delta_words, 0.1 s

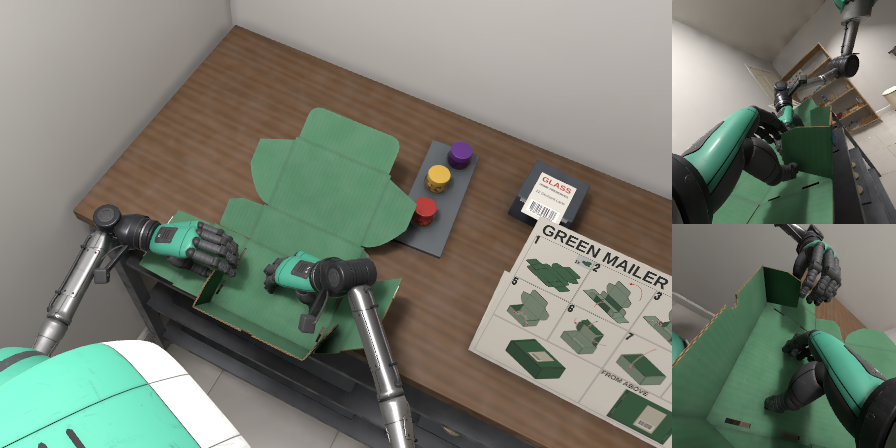R -27 1107 503, -1 100 1, -85 -1 53, 79, tips 15 0 125, 21 93 125, 4 95 125, -13 94 121, -28 95 107. L -159 1055 530, 77 60 -23, -57 80 18, 47, tips 14 -16 124, 21 -78 125, 4 -78 125, -13 -78 121, -28 -80 109. Base. Camera 1124, 4 85 52, 100 -5 0

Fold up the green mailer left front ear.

R right 1 down 15 near 2 tipnear 1 open 4t502501500i500500500m498510501r500500500l500500500 L right 8 up 6 near 14 cw 3 close 1t500498500i500500500m500500500r500500500l500500500 B500500500
